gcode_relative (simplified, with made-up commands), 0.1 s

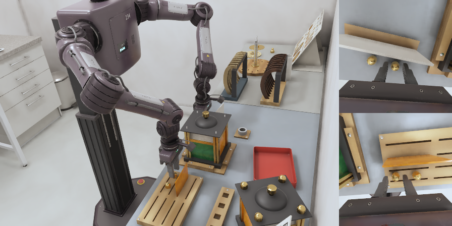R 373 -189 54, 0 0 -100, -1 -100 0, 36. L 368 190 22, 0 0 -100, -1 -100 0, 36. Base. Camera 805 -986 882, -40 75 -53, 91 40 -11

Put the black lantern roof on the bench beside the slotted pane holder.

T1 G91 G1 X-0.3 Y-0.2 Z24.5 A0.0 B0.0 C-1.7 S50.1
T2 G91 G1 X0.0 Y0.0 Z12.5 A0.0 B0.0 C1.2 S36.1
